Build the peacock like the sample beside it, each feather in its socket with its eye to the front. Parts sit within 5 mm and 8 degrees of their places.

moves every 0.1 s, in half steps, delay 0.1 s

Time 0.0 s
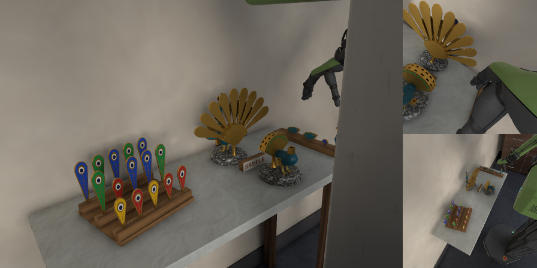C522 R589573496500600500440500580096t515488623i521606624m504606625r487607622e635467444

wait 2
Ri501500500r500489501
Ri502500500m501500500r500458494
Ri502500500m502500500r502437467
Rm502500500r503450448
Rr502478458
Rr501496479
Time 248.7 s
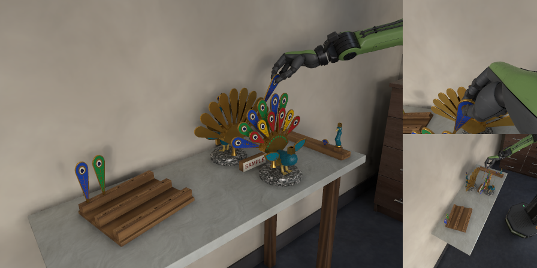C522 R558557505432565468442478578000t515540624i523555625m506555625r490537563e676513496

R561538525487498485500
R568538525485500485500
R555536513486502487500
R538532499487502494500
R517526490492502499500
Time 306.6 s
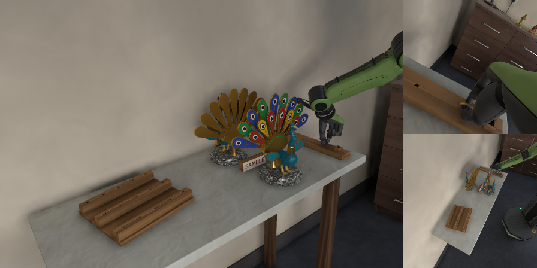C522 R608622527495599510583499555000t515536625i516557626m507544574r490540566e640534473

Rt500505500i501495499
Rt500502499i500497499
Rt501506498i501493498m500500499r500500499
Rt501510496i502489496m500500497r500500497
Rt501512496i502488495
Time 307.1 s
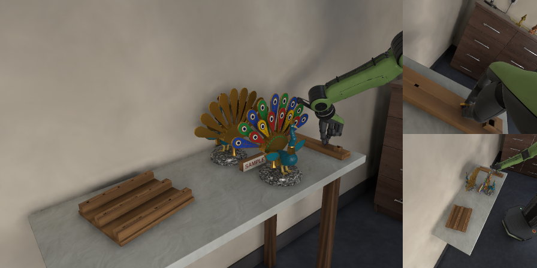C522 R608622527495599510583499555000t515538625i516553626m507544574r490540566e640534473

Ri502488495m500500497r500500497
Rt501512496m500500497r500500497
Ri502488496m500500497
Rm500500497r500500497
hold
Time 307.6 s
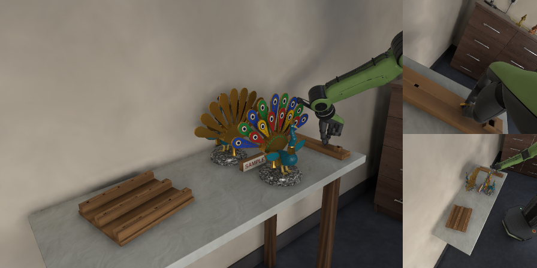C522 R608622527495599510583499555000t515539624i516553626m507544568r490541560e640534473

Rm500500497r500501497
R498494499501500498500
R498484499t502512496m500500497r500501498
R498472499503498497500
R497462497503496497500m500501498r500501498
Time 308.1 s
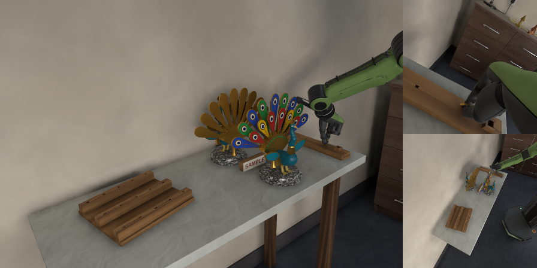C522 R608620527496599511583498555000t515539624i516553626m507544565r490542557e642533473

R492452492503492497500
R483442484503486497500
R473430471501478498500
R465418456498470499500
R460412441497462501500
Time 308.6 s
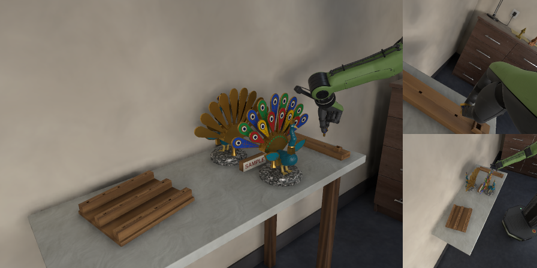C522 R604605523496599512575495566000t515539624i516553626m507545563r490543556e652531476

R461410430495458502500
R462412422492452503500
R461414420492448503500
R460420421492444503500
R458428427492442503500
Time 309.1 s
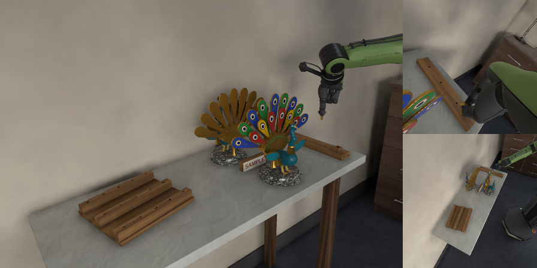C522 R594582504490599505542500591000t515539624i516553626m507545563r490543556e662526478

R452440440495440502500
R446454454498440504500
R440468472501444503500
R440478487503450503500
R448486495506462502500
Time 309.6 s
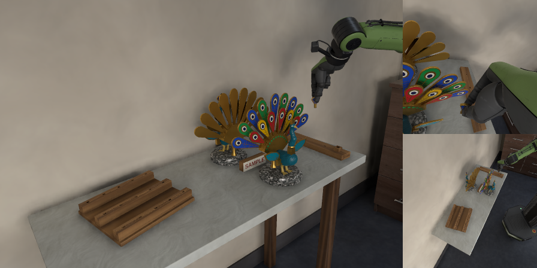C522 R579568492488599497487502599000t515539624i516553626m507545563r490543556e662525479

R463492499506474502500
R478496501504484502500
R491498500
hold
hold
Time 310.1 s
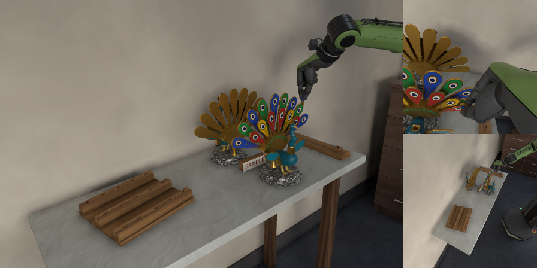C522 R574567492488599498474499597000t515539624i516553626m507545563r490542556e660526479

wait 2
B500500501
B496500511
B488500528
R501498498 B481499549
R502498496 B476498565
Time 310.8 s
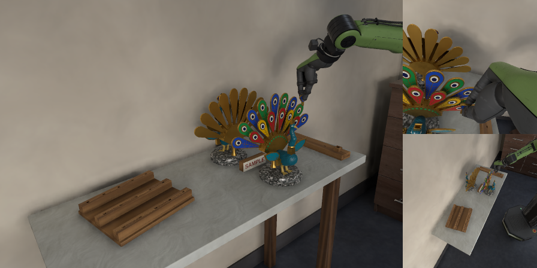C522 R573567489488599497471499596000t515539624i516553626m507545563r490543556e660526479

B476498568
R498500499500500500500 B480498560
B487499542
hold
R497502501
